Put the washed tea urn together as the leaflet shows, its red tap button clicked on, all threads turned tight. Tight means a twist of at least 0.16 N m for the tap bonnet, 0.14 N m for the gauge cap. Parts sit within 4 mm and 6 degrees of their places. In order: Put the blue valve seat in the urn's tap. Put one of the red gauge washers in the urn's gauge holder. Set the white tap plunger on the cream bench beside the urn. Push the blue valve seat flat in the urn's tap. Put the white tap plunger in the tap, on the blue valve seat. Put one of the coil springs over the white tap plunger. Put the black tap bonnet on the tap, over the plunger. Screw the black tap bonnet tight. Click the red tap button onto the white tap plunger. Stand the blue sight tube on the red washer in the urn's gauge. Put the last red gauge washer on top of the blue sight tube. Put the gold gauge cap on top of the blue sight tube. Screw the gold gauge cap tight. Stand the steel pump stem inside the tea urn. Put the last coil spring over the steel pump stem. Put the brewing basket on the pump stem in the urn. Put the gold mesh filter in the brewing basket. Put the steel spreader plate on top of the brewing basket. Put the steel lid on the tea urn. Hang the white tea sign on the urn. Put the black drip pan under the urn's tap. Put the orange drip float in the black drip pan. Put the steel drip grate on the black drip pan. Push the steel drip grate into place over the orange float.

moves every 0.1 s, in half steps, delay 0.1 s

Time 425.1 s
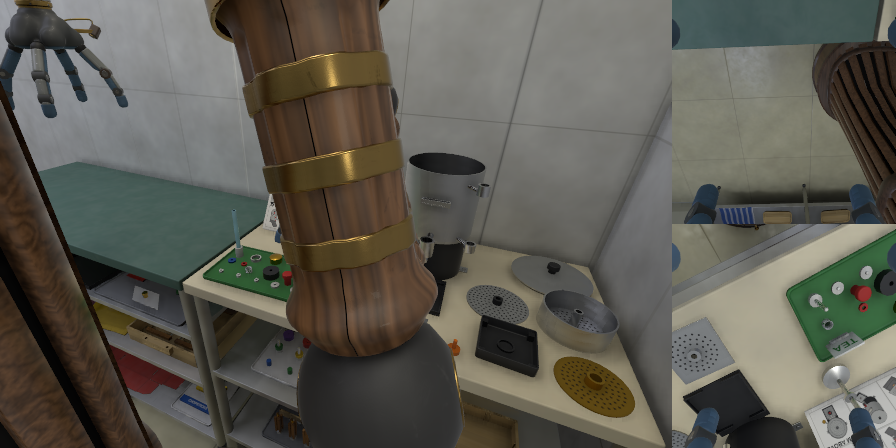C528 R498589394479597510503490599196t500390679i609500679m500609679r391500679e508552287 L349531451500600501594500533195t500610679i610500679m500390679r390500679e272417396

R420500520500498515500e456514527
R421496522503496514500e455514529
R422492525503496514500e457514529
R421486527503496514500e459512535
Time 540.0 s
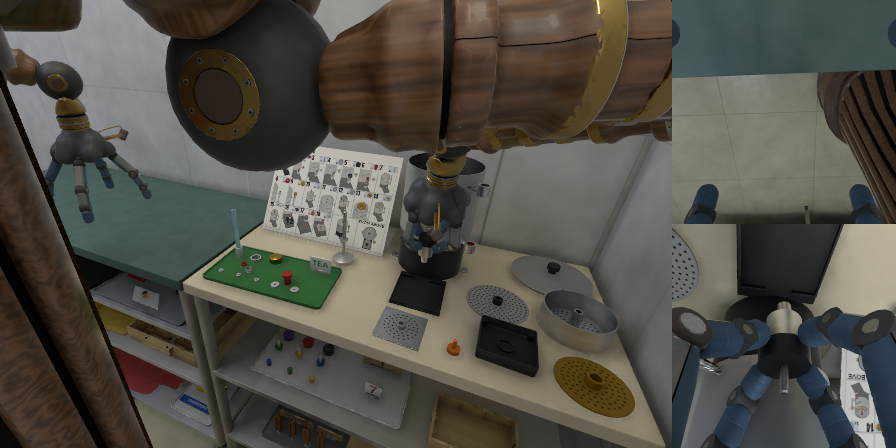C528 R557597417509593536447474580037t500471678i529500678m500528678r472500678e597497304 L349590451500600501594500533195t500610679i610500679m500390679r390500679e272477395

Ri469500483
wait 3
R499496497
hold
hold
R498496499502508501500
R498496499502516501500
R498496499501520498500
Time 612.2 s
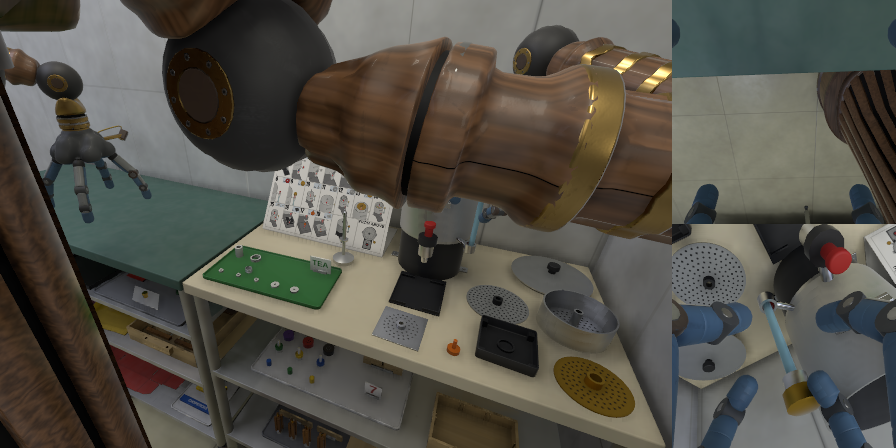C528 R578567409502593537505463593074t500452679i547500679m503546678r452500679e592520280 L349590451500600501594500533195t500610679i610500679m500390679r390500679e272477395

Rm498508502
Rm497501500
R501498498m497498500
R497498501t500505500i495500500m497492499r506500500
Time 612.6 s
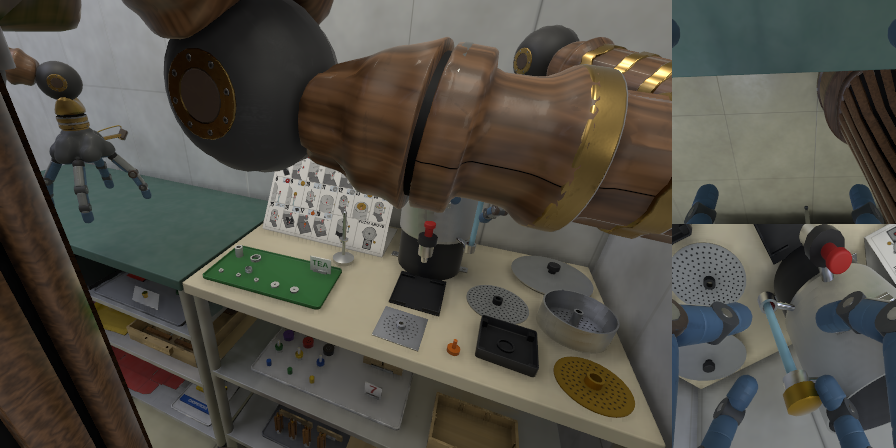C528 R578567408502593537505463593079t500452679i547500679m502551680r452500679e592520280 L349590451500600501594500533195t500610679i610500679m500390679r390500679e272476395

R491500501t500511500i489500500m498487499r511500500e502492505
R496496505494484498500t500512500i488500500m498486499r512500500
R508490512484452491500t500512500i488500500m499487500r512500500
R520486524480430487500t500505498i493500497m500493497r508500497
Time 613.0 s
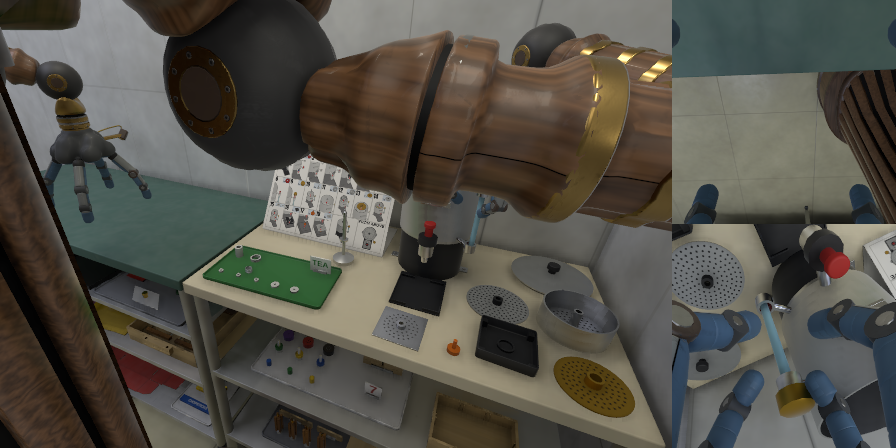C528 R578566410499595532488468594053t500465679i536500679m500537679r464500679e594515285 L349590451500600501594500533195t500610679i610500679m500390679r390500679e272476395

R528486536478424486500t500518492i474500488m500474488r527500488
R525486537478426486500t500501500i498500500m500497500r502500500e521452594
R515482535478424486500t500512495i483500493m499483493r516505493e514450593 Le501502503
R508480532478424486500t500520488i473500482m495469480r530510480e510450589
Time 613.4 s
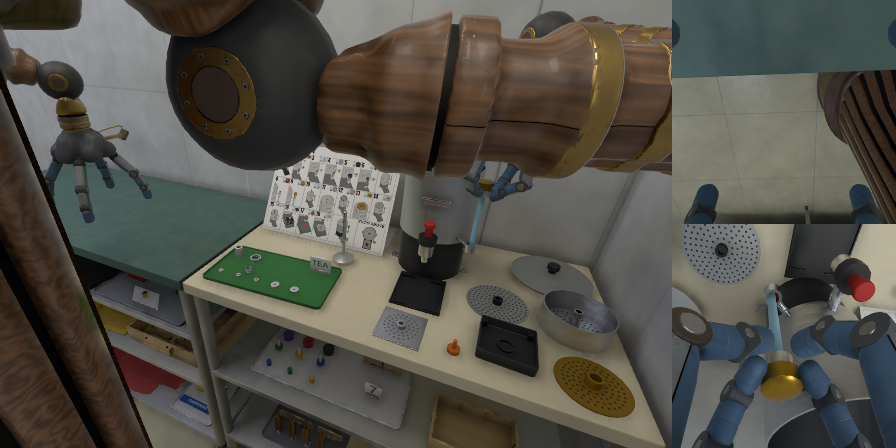C528 R584564416495599513435487575033t500474676i523500675m506526676r476488675e598506304 L350590451500600501594500533195t500610679i610500679m500390679r390500679e272476396

R503482528480424487500t500495503i509500504m496506503r492506504
R499480522486442487500i518500509m490511506r487510506
R496480515495472491500t500483509i521501510m487514507r484513507
Rt500493503i511501505m489510504r488510504
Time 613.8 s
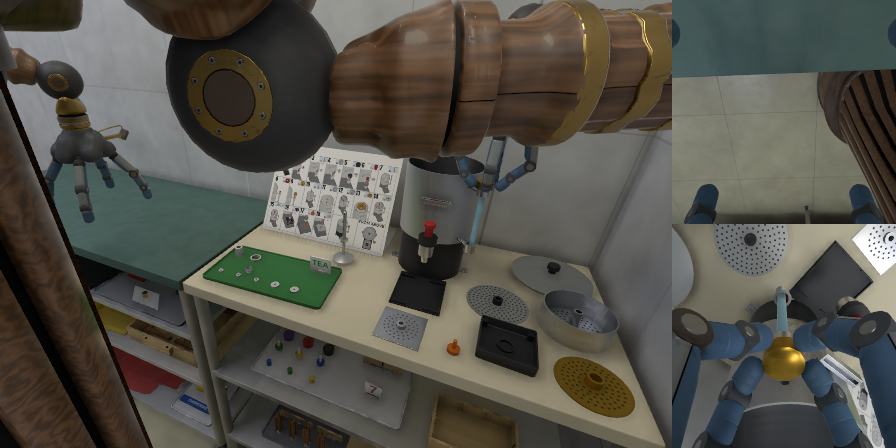C528 R584561420499600500409500543043t500469679i530500678m501532679r468495679e599499317 L349590451500600501594500533195t500610679i610500679m500390679r390500679e272476395

Rt500498500i503500501m498501500r498507500
Rt500501499i498500499m501498499r503503499
R502500496
Rm502498499
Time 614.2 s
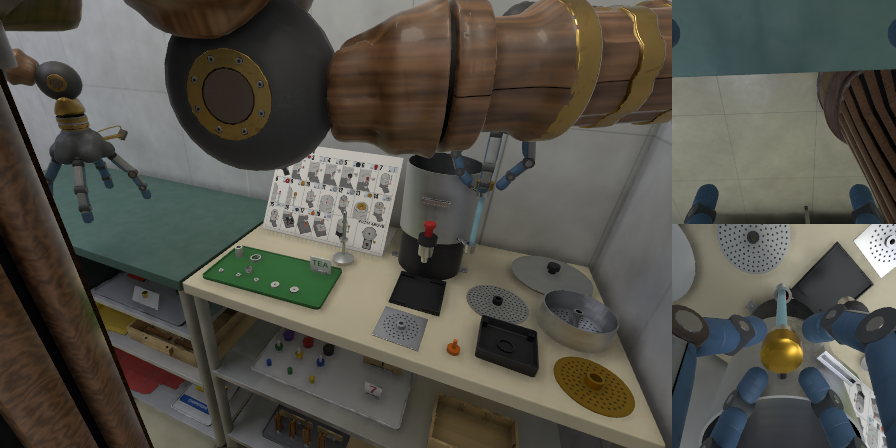C528 R584561420500600500410500543046t500468679i533500679m499533680r467501679e598499317 L349590451500600501594500533195t500610679i610500679m500390679r390500679e272476395

R502500496
R502500496
Rm500499500
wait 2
Rt500505500i495500500m500495500r505500500
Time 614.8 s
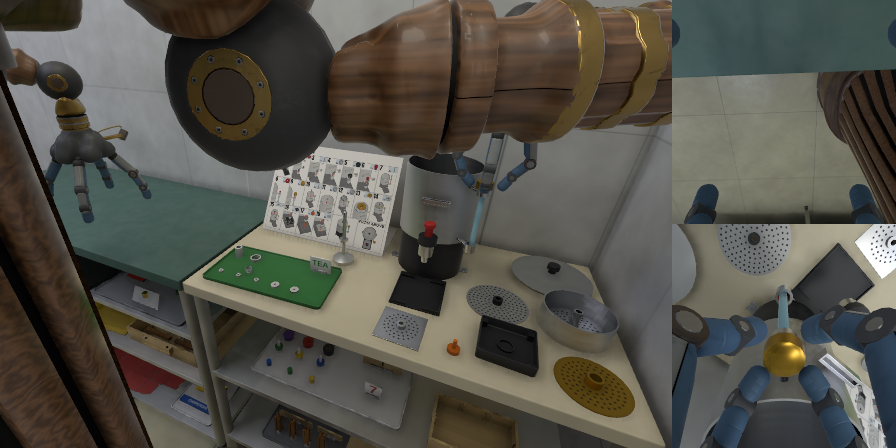C528 R585562420500600500410500543045t500468679i532500679m500532679r468500679e599500316 L349590451500600501594500533195t500610679i610500679m500390679r390500679e272477395

R500498500m500494500
Rt500505500i495500500r505500500
R498498499t500505500i494500500m500494500r506500500
Rt500505500i494500500m500499499r505500500
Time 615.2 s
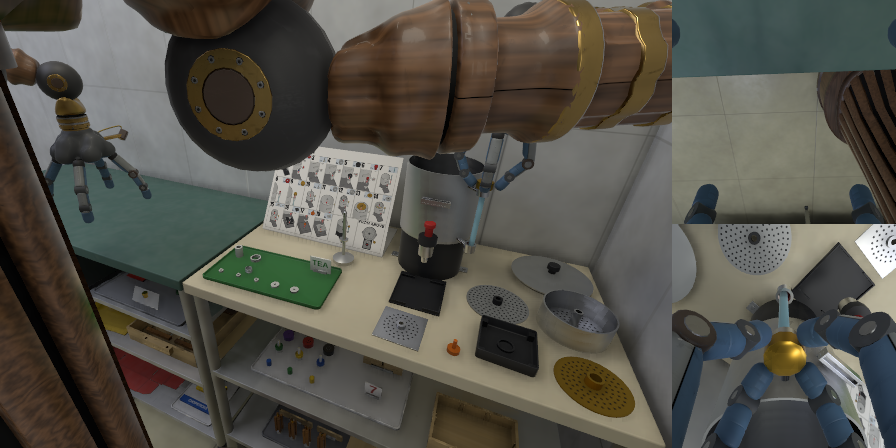C528 R584562420500600500410500543034t500474679i527500679m500527680r473500679e599500317 L349590451500600501594500533195t500610679i610500679m500390679r390500679e272477395

Rt500501500i499500499m500498499r501500499
Rt500508495i488500493m500486493r512500493
Rt500515491i476500486m500474486r524500486
R498498499t500521487i469500480m500467479r532500480
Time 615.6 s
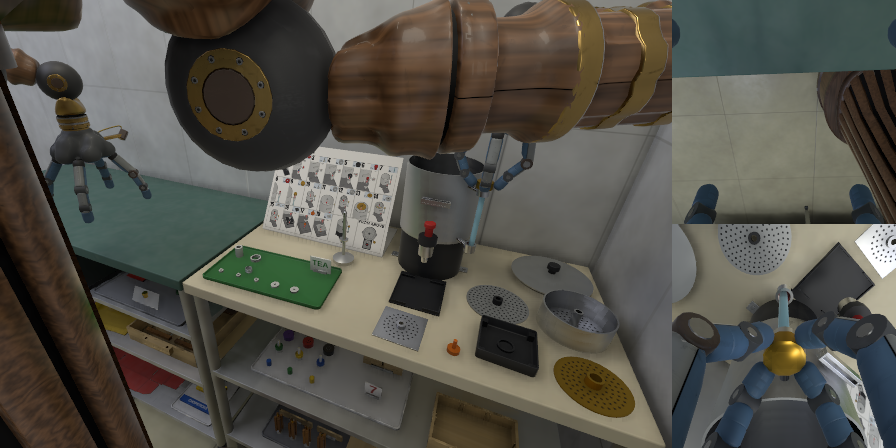C528 R584562420500600500410500543031t500475678i525500678m500526679r475500678e599500317 L349590451500600501594500533195t500610679i610500679m500390679r390500679e272477395

R496496500i470500481m500468480r531500481
Ri470501482m499469481r530500482
hold
hold
hold
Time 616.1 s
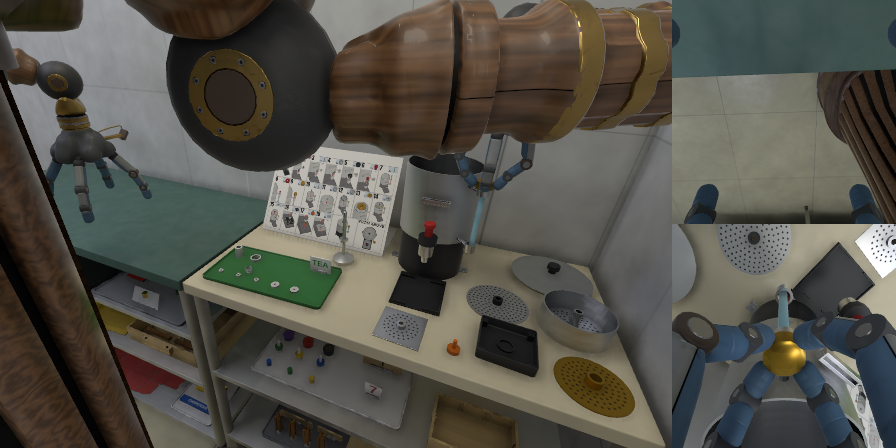C528 R584562420500600500410500543030t500476678i525499678m500525678r476500678e599500317 L349590451500600501594500533195t500610679i610500679m500390679r390500679e272476395

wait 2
R498496499500534500500e499494506
R497496501500566500500
R496496500502576501500e499490502
R496494498502576501500
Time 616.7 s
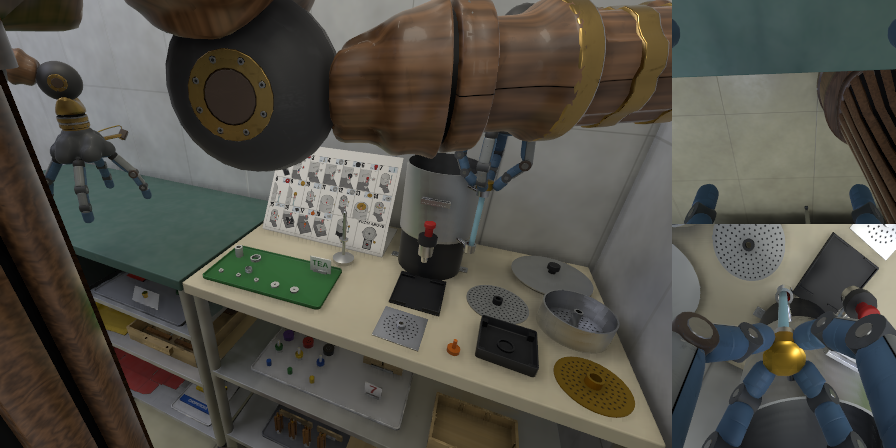C528 R584562420500600500428500569030t500475678i525499678m500524678r476500678e598498317 L349590451500600501594500533195t500610679i610500679m500390679r390500679e272476395

R498494499500578500500e499488502
R498494499500578500500
R497494501500576500500e499486502
R497494501500576500500
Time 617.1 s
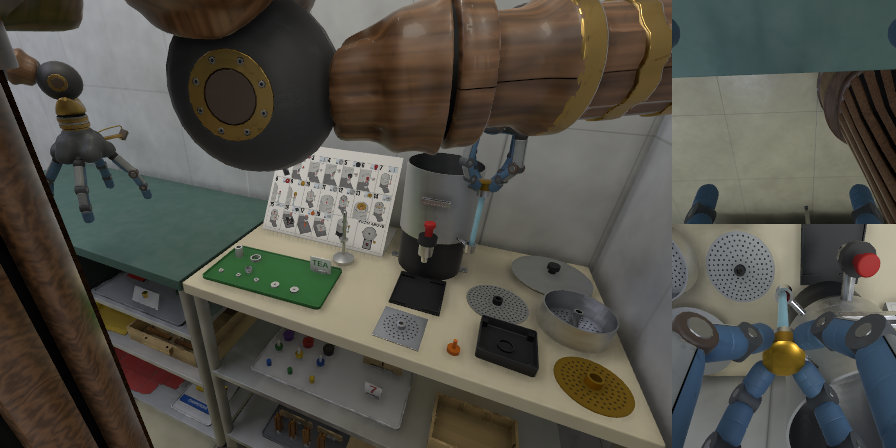C528 R584562420500600500479500598030t500475678i524499678m500524678r475500678e598496317 L349590451500600501594500533195t500610679i610500679m500390679r390500679e272476395

R497494501500578500500e498484504
R498494499502578501500
R498494499502576501500
R498494499500576500500e498486504
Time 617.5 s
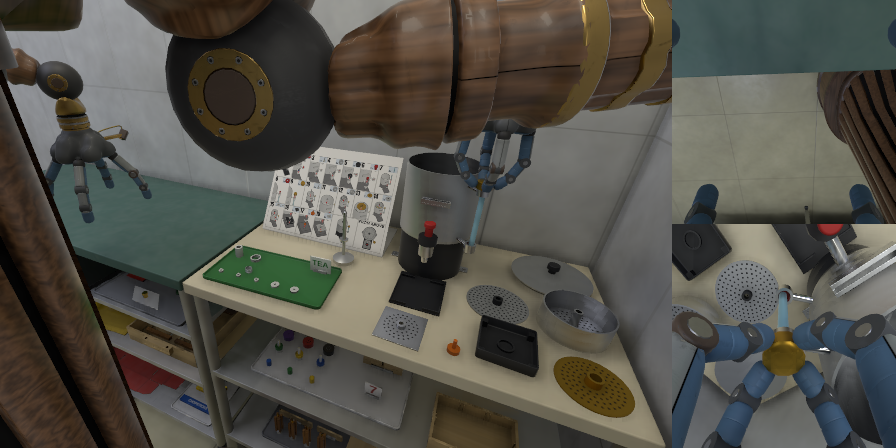C528 R584562420500600500538500593030t500476678i524499678m500525678r475500678e598494316 L349590451500600501594500533195t500610679i610500679m500390679r390500679e272476395

R498494499500576500500
R497494501500576500500e498486504
R498494499502576501500
R498494499503576499500e497484501
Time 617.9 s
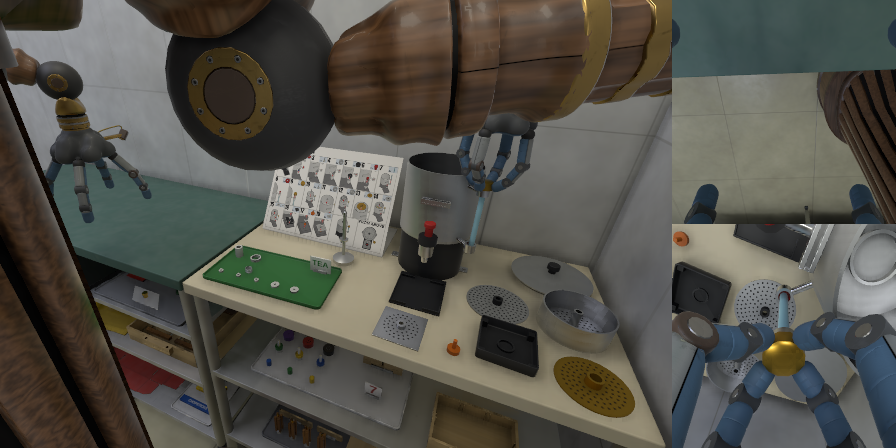C528 R584562420499600499583501556030t500476678i524500678m500525678r475500678e598491316 L349590451500600501594500533195t500610679i610500679m500390679r390500679e272476395

R498494499501576498500
R498494499500578500500m500470482r530501481e497482507
R498494499500578500500
R498494499502570501500e497484503
